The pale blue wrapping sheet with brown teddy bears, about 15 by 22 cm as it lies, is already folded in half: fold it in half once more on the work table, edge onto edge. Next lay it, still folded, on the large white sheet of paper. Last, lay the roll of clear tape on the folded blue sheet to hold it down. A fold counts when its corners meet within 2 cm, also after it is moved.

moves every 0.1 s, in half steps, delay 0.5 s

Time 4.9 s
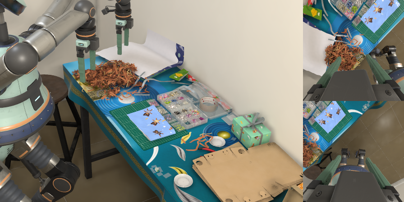C534 R452688565500600500474500403080e416640504 L476707657501600500474500403080e418655699

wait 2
L501502506498498499500
L503506514496498500500
L505512522494496498500e492520512
L508518529493494500500e488526516
L507522533491494499500e487538520
L508532536488494500500e488550523
L512542534486494500500e488558523
L512552526486496500500e495566518
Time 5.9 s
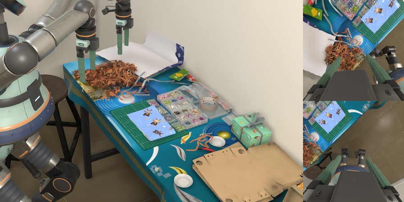C534 R451688564500600500474500403080e416640504 L476707659501600498475499403080e418657700

L514560519485500502500e500572514
L516568505485504502500e512576508
L519574489485508502500e519582500
L522580469485514502500e531586492
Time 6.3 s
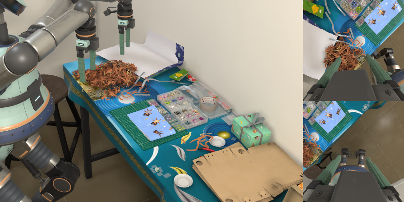C534 R451688565500600500474500403080e416640504 L478714667502599489480490403080e415669706

L526576452486520503500e543578480
L531572432489526502500e555570469
L533564422494528501500e561560460
L531554413498532499500e566548452
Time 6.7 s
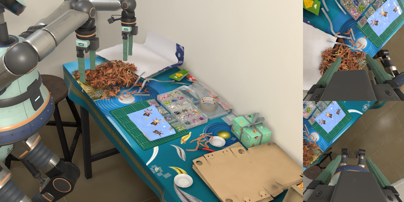C534 R451688565500600500474500403080e416640504 L481725670501598479480479404080e416681708

L533542407500536496500e568536446
L533534403504540493500e572522439
L532522409511540490500e569508437
L531512413512540489500e565498435
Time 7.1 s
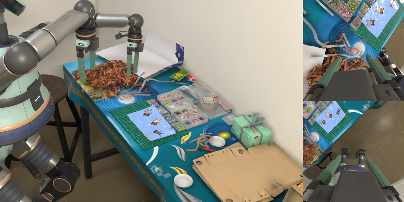C534 R451688565500600500474500403080e416640504 L487742659494595469467469411080e425698703

L529502424515536488500e556490438
L529496433516532486500e548484443
L526492441516530486500e544476445
L523490453516526486500e535476453
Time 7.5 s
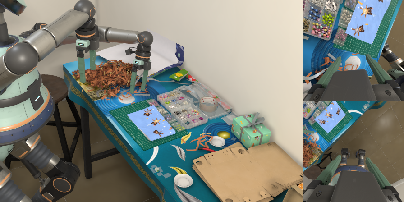C534 R452688565500600500474500403080e416640504 L494751640488595472444470423080e440707692

L520488461515522488500e526480460
L517488473511518490500e519482470
L512490481507512493500e513484480
L508494488505506496500
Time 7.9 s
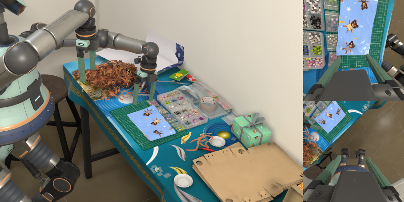C534 R452688565500600500474500403080e416640504 L501752623491599486422484439080e453705677

hold
hold
hold
L501510498500500500460
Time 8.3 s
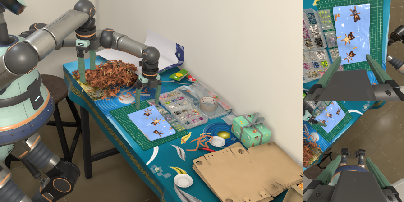C534 R452688565500600500474500403080e416640504 L505750614498600498412497452080e459700668

L500520496500500500460
L500524496500500500460
L500524496500500500460
L500524496500500500462
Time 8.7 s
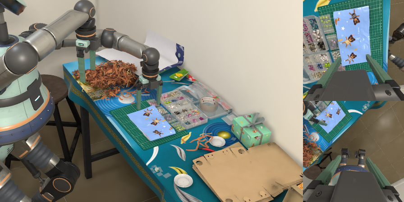C534 R452688565500600500474500403080e416639504 L506749613500600500411500455080e460699666

L500524496
L500524496
L502524497
L502524497
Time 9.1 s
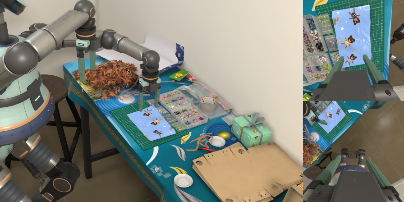C534 R452688565500600500474500403080e416639504 L506752612499600500411500455058e460700666

L501524498
L498524499
L498524499
L500514500
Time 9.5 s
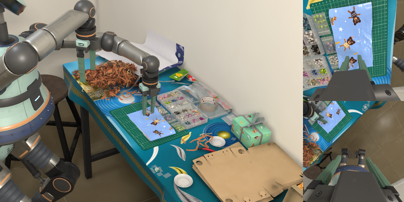C534 R452688565500600500474500403080e416639504 L507758611499600500411499455022e460703665

L500514500500500500500
hold
hold
R511514505511514502460 L483514486
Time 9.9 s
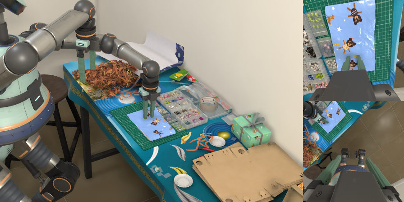C534 R451688565500600500474500403080e416639504 L507763611499600500411499455020e460705664

R521530508522528502460 L467512474
R527542510529538502462 L457510468
R529544514531544503500 L457510468
R531546515535548505500 L456508469
R532546513536548506500 L456508469e503504492
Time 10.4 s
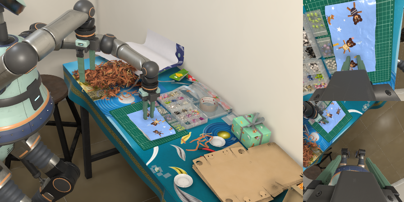C534 R451688565500600500474500403080e416639504 L507763610500600500411500455020e460705664

R531544510535546508500 L454506468e503502492
R531542510533546512500 L455506467
R530540509535546513500e493534462 L458504469
R528540508535546515500 L461504473
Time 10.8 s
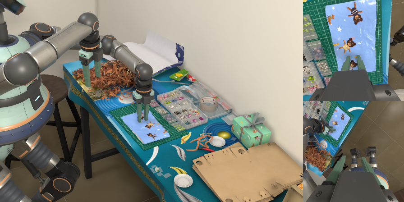C534 R456696567500598519450517415047e418645497 L500763605501600500411501455020e460706664

R526540507534546517500 L474504481
R526540504534546517500
R525540502533544519500
R523536501535542520500
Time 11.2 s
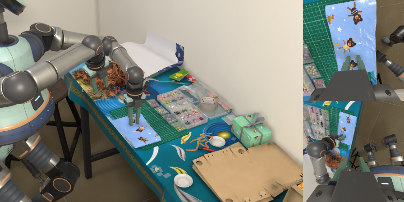C534 R463705570505591542423531444036e418654487 L491763598501600500411501455020e460707662

R523538501534542521500
R523538498535542523500
R522536495535540523500
R520536491535540523500
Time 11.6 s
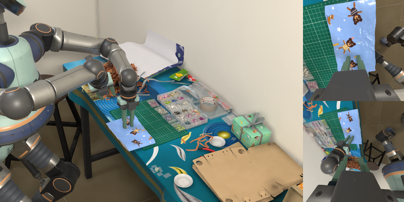C534 R469715571514577563405528487036e416664478 L486763594501600500411500455020e461708661

R519536493536538525500
R517538492538538526500
R517536487538538526500
R514536485538536526500
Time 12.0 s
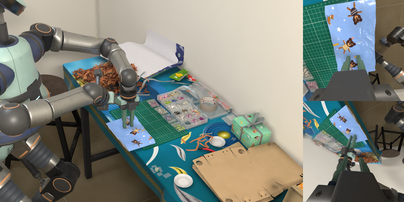C534 R473722571523564574403514519036e414671474 L486763594500600500411500455020e461708661

R514536485539534525500
R512538484540534526500
R510536480539534525500
R508536479540534526500
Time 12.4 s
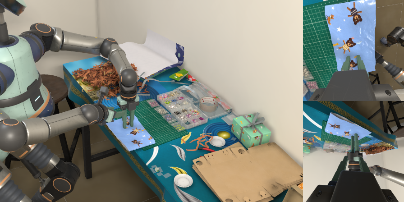C534 R477730570535548580412487547036e412681469 L486763594500600500411500455020e461708661

R506534480543532525500
R502536478543530525500
R499538476545530526500
R496538476546530525500
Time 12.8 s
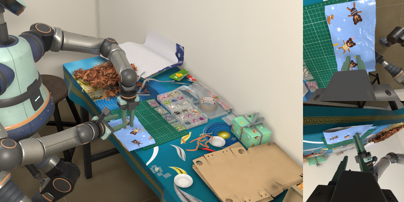C534 R480738567549533581433455559036e407697466 L486763594500600500411500455020e461708661

R494538475545530522500
R491540473545530522500
R489538472548530521500
R485538471548528521500
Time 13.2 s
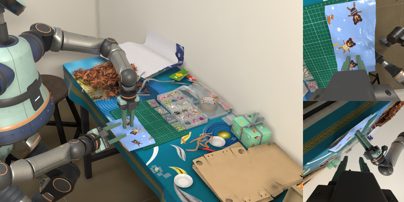C534 R481746562563519575458427554036e396718466 L486763594500600500411500455020e461708661

R485534471543526518500
R488528478535520513500
R493518488521512508500
R498506496
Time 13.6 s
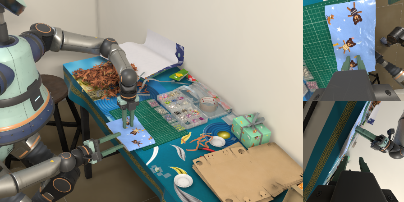C534 R480753557576508564482407532036e379739475 L486763594500600500411500455020e461708661

R500500500500502500500
hold
hold
R509502508
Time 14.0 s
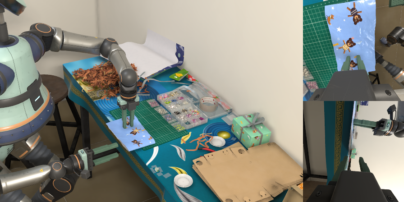C534 R477760551586500551499400503036e361753492 L486763594500600500411500455020e461708661

R515504517
R519504522
R519504522500502500500
R524506522
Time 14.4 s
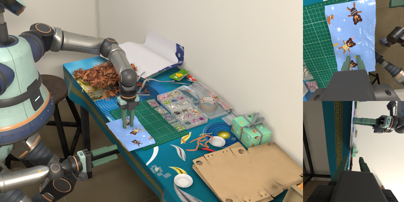C534 R476761551587500548500400500036e359754494 L486763594500600500411500455020e461708661

R530504524
R537500524
R538494522
R526476514
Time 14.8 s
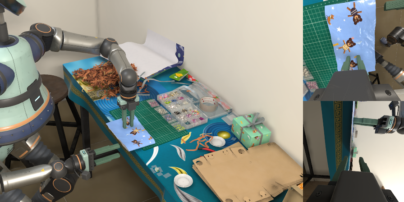C534 R479762554587500548500400500036e362755496 L486763594500600500411500455020e461708661

R512460508
R511462505
R521472511
R531484518
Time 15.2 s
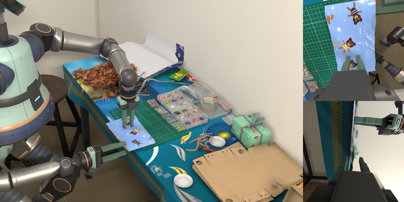C534 R486762559588500548500400500036e369757500 L486763594500600500411500455020e461708661

R536494521
R525500513
hold
R502500501
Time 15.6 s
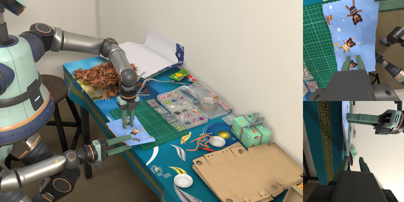C534 R490756561588500548500400500036e376754496 L486763594500600500411500455020e461708661

R500500500500500500464
R500500500
hold
hold
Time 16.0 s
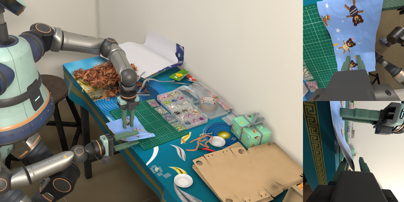C534 R496754564588500547500400500036e384753498 L486763594500600500411500455020e461708661

hold
hold
hold
hold
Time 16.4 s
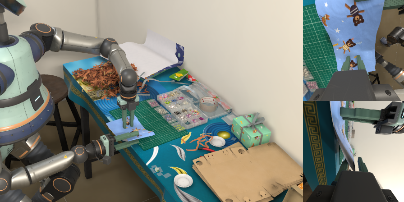C534 R496754564588500547500400500023e384753498 L486763594500600500411500455020e461708661

hold
hold
L498476503500500500532
R503500502498500499500 L501450510
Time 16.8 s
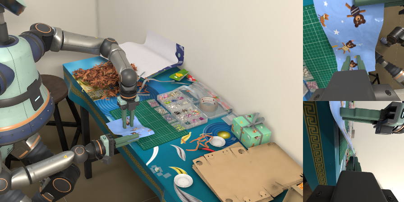C534 R496754564588500547500400500002e384753498 L486763594500600500411500455020e461708661

R521500511492500495500 L505434537
R538500522480500490500 L507440564
R547500527473500487500 L509444582
R542498527467500484500 L512446586
R528496523459500479500 L516436565
R513494517452500474500 L517426537501498503500e498458515
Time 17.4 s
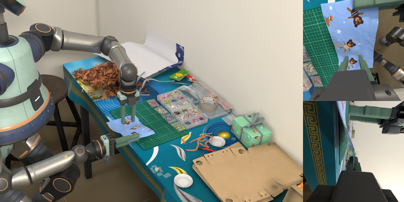C534 R497754565588500548499400501002e384753498 L486756595501600500411500455037e461706661

R502492511449500472500 L518428509502496501500e508446498
R496492510449500472500e510490488 L514442490500496500500e512450484
R495490508451502473500 L509468487500498500500e511470486
R492488512449500472500
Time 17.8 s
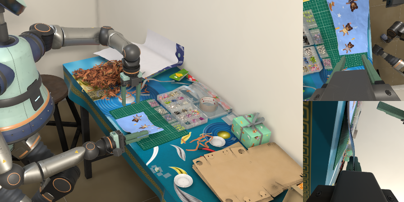C534 R506753570588500548488403522002e393752503 L488744612501600500411500455052e457700674

R491484513451500473500
R491480513449500472500
R491480518449500472500
R491482518448500474500
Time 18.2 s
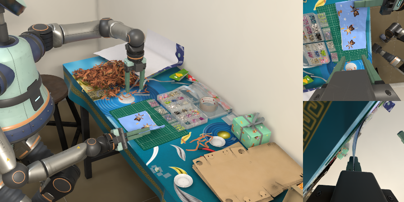C534 R506751573588500547468426559002e398749502 L491729614500600500412500453052e458689674

R490482520448500474500
R489482521449500472500
R488484523449500472500 L500500500
R487486525451500473500
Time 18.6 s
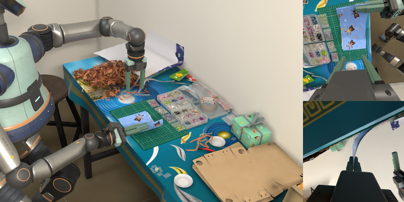C534 R505748576588500547456461581002e404742496 L491730613500600500412500453052e458689674

R487488525451500473500
R487490525449500472500
R486492526448500474500
R484494528448500474500
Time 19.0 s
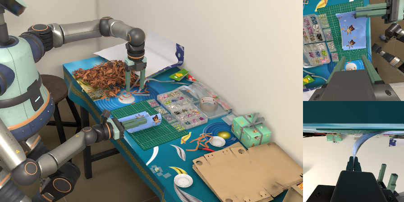C534 R502744581588500547453503588002e411735494 L491730613500600500412500453052e458689674

R484496528449500472500
R486498529449500472500
R484502528450500475500
R483504530448500474500
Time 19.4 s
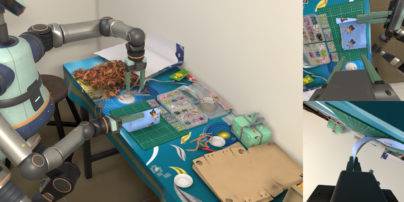C534 R500742585588500547457540581002e415731494 L491730613500600500412500453052e458689674

R483508530449500472500
R484512533449500472500
R483520534454502475500
R483528534457502478500
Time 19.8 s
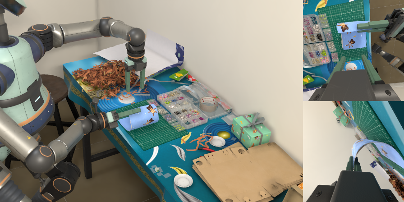C534 R496741592588500548470578555002e422724498 L491730613500600500412500453052e458689674

R483534530465500480500
R488532523474500486500
R491522513485500493500
hold
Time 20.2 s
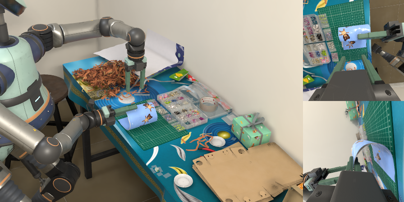C534 R493743598588500548486595527002e426721503 L491730613500600500412500453052e458689674

hold
hold
hold
R499514509497500505500 L507516485
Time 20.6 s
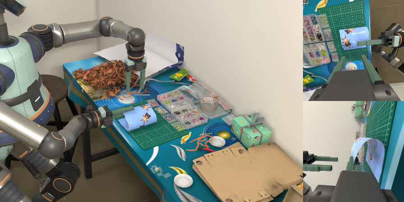C534 R490750604588500547498600504002e427722510 L491730613500600500412500453052e458689674

R496528517494500510500 L515534469
R496536521491500513500 L518544461
R497536519490500512500 L519544462
R496534517491500511500 L520544461
R497530512495500508500 L520544461
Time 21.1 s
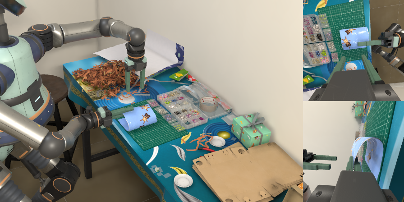C534 R490750604588500547498600503002e427722511 L492730613500600500412500453052e458689674

R498524506497500505500 L516540463
R499520502 L514536466
R500512500 L510522480
L504508493
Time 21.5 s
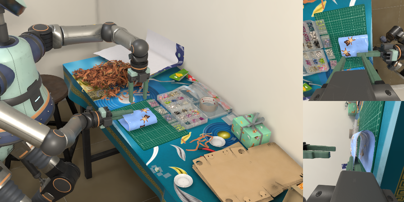C534 R489758609588511547490599497002e428723515 L496739605500600500412500453052e461692667

hold
hold
L503518495
L508536488
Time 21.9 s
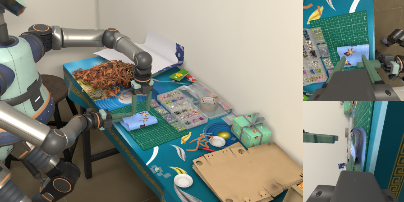C534 R489762610587514547487599495002e427724517 L499747598500600500412500453052e463696660

L509542487
L509536487
L506534487
L508530488
L505528492
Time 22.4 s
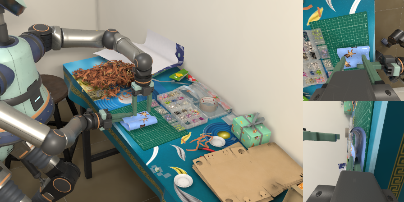C534 R489762610587514547487599495002e427725518 L500749597500600500412500453052e464697658

L504526493
L504524493
L503528495
hold
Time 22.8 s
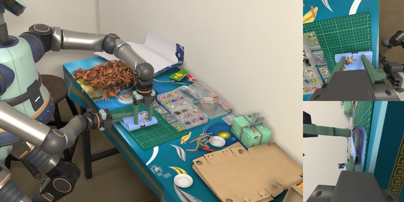C534 R489762610587514547487599495002e427725518 L501757594500600500412500453052e464700655

L501506498
L503490499
L509474501e503482499
L520480510e503484499
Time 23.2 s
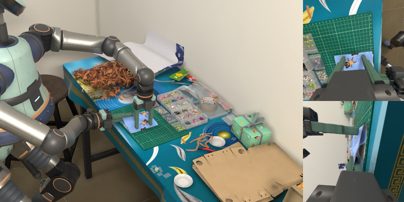C534 R489762610587514547487599495002e427725518 L502761593500600500412500453052e464702653

L525500516e500496500
L520520513e500502500
L508526505e499510497
L502518501e498510499
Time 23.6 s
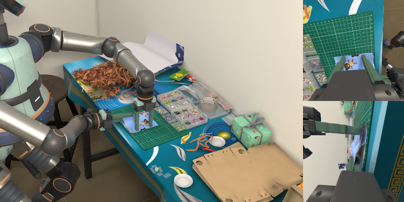C534 R489762610587514547487599495002e427724518 L503761592500600500412500453052e464702653

L500506500e500502500
L498490499
L495474497
L480474487
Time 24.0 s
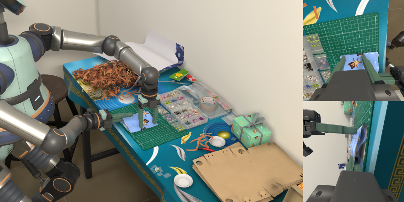C534 R489762610587514547487599495002e427724518 L506761595500600500412500453052e464701653

L464488479
L459504479
L467514484
L480522490
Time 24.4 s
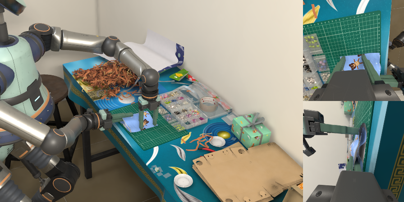C534 R489762610587514547487599495002e427724518 L506762595500600500412500453052e464702653

L493526496
L500520500
hold
L500508500
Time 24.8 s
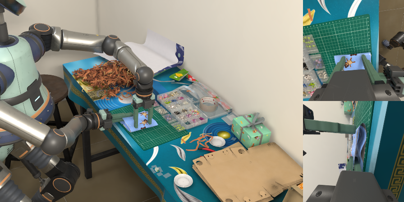C534 R489762610587514547487599495002e427724518 L500759591500600500412500453052e464701653

hold
hold
R499496502
R499488502499498502510
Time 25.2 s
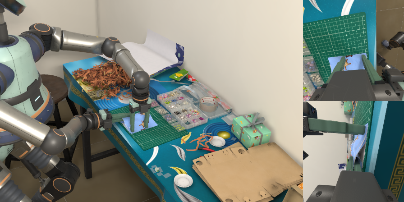C534 R489762610587514547487599495002e427724518 L498763590500600500412500453052e464703653

R499486502499500502508
hold
R501500498500500500500
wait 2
R497500498
